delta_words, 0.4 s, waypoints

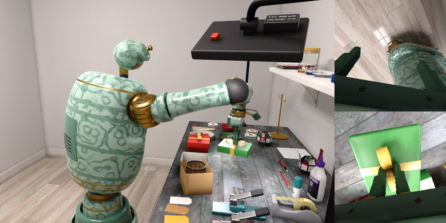R 324 413 1107, -2 100 -2, -41 -2 -91, 17. L -206 660 1422, -1 100 0, 56 0 -83, 110. Camera 1307, 0 24 97, 100 -1 0

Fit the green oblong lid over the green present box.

R left 155 away 7 tipnear 1 ccw 16 tipleft 3 close 17 L right 0
